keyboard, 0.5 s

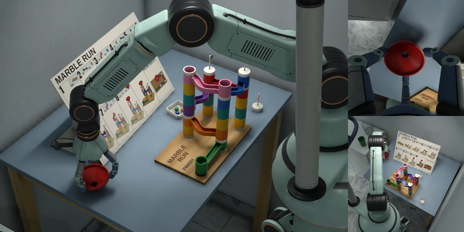R -232 1148 1104, 0 100 -1, 46 1 89, 82, tips 0 -53 147, 41 23 146, -41 23 146. Base. Camera 1202, -1 65 76, 100 1 0

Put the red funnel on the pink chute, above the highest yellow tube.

> d8 r48 w5 x14 thumb 0 -20 4 index 22 13 10 middle -23 13 10
